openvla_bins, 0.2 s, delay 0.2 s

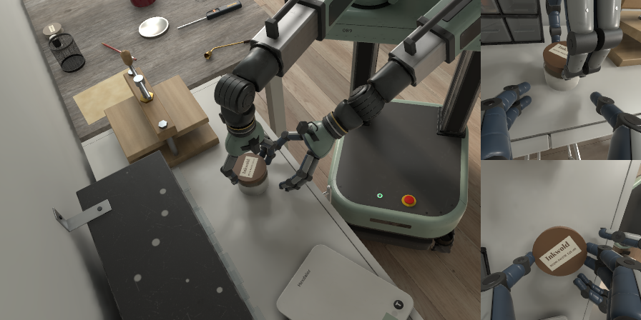R 23 17 1021, 14 57 81, 78 -56 27, 73, tips 0 -47 145, 12 44 146, -12 42 147. L 93 16 1049, -72 57 40, -28 -76 59, 91, tips 0 54 146, 12 -54 147, -12 -54 147. Camera 902, -14 -57 -81

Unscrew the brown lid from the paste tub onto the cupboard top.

121 106 151 126 139 147 117 128 128 128 128 128 128 128 128 128 125 122 120 134 143 116 194 128 128 128 128 128 128 128 128 128
